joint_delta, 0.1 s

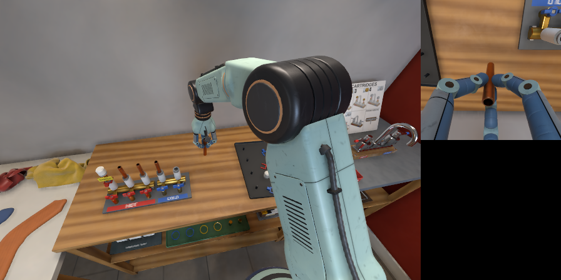R joints -14 29 86 -2 61 -45, 528 131 1051, -1 -1 -100, 49 87 -1, 8, tips 0 -13 146, 8 5 146, -12 7 145. Torso joints 306. Base. Head -11 45. Camera 50 195 1561, 69 -13 -71, -18 -98 0

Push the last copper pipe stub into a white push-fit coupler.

R448489504499510552502t500520488i479484483m523486483 B500500500
